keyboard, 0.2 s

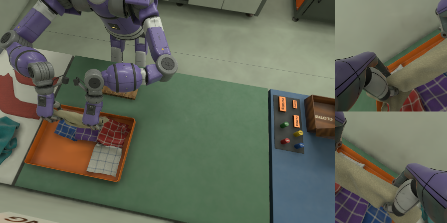R -470 800 293, 2 100 -8, -18 -7 -98, 6, tips 15 27 124, 23 49 125, 5 48 126, -12 46 121. L -307 798 264, -5 100 -7, 18 8 98, 1, tips 17 -35 124, 20 -53 126, 3 -49 127, -13 -47 122. Base. Camera 971, 2 93 38, 100 -2 0

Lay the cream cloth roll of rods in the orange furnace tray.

R> x6 L> x1 B 1 -5 0.0
